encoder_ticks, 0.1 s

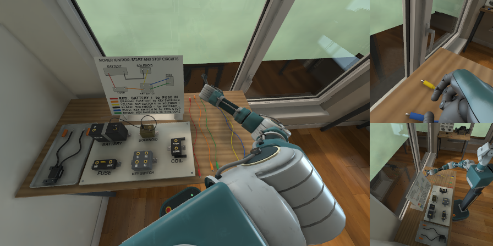R joints 18 50 -24 89 7 -85 128, 541 -481 36, 44 -9 -89, -19 -98 1, 10, tips 18 29 107, 18 65 108, 7 44 71, -10 40 62, -21 39 57. Torso joints 757. Base. Head -29 57. Camera 114 -38 645, 47 -26 -84, -48 -88 0
2250,2614,1770,3058,2125,1082,3501,10,18,29,107,18,65,108,7,44,71,-10,40,62,-21,39,57,757,0,0,2048,1722,2701

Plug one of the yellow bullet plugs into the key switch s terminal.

2239,2627,1801,3057,2135,1044,3525,10,17,29,106,17,64,108,7,43,74,-10,40,64,-21,40,59,757,0,0,2048,1724,2700
